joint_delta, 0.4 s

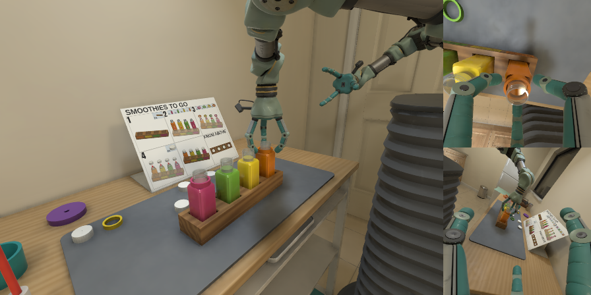R joints -50 114 18 109 10 65 119, 424 -222 288, 15 99 -8, 99 -15 1, 142, tips 0 -82 147, 71 41 147, -71 41 147. L joints 111 38 -125 107 -101 78 -13, 482 213 142, 0 0 -100, 61 -79 0, 57, tips 0 37 146, 32 -17 147, -32 -18 146. Torso joints 370. Base. Camera 168 748 346, 65 -70 -31, -74 -67 -5

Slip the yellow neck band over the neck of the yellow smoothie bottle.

L523505506504511517491502t500501500i501498500m499499500
